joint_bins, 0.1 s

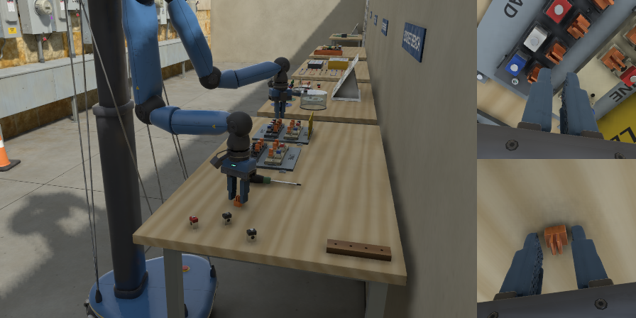R joints 24 -4 100 0 -96 -85, 379 -351 30, -1 0 -100, -87 49 0, 32. L joints 22 15 88 0 -103 -92, 498 382 97, 0 0 -100, 94 34 0, 14. Torso joints 818. Base. Camera 483 -1474 564, -9 93 -34, 100 9 0

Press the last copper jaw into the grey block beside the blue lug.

128 128 128 128 128 128 0 128 128 128 128 128 128 39 128 128 128 128
